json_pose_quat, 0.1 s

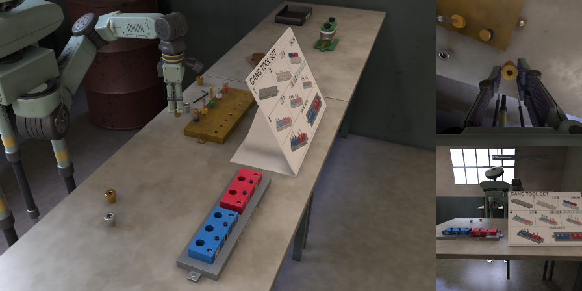R 515 258 120, 0 0 -100, 36 -93 0, 26. Base. Camera 1118 -765 767, -34 75 -56, 91 41 -1
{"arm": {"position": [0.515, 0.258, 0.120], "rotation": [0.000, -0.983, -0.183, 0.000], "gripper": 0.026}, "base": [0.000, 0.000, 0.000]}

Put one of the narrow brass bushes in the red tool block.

{"arm": {"position": [0.531, 0.201, 0.126], "rotation": [0.000, -0.990, -0.144, 0.000], "gripper": 0.000}}
